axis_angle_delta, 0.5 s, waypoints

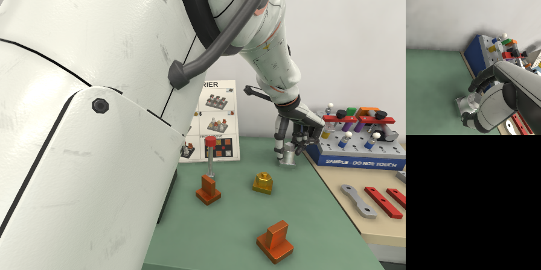R 732 -320 871, -1 0 -100, 63 -78 0, 54, tips 22 29 177, 34 104 178, 9 104 178, -14 57 94, -31 55 84. Base. Camera 127 -115 1180, 91 13 -40, 14 -99 -1

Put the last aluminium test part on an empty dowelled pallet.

position: 0.0 0.0 -0.1; rotation: -0.41 -0.90 -0.15 0.2; gripper: 4.4; thumb: 0.0 0.5 0.0; index: 0.0 -0.6 0.0; middle: 0.0 -0.5 0.0; ring: 0.0 0.0 0.0; little: 0.0 0.0 0.0
base: 0.0 0.0 0.0
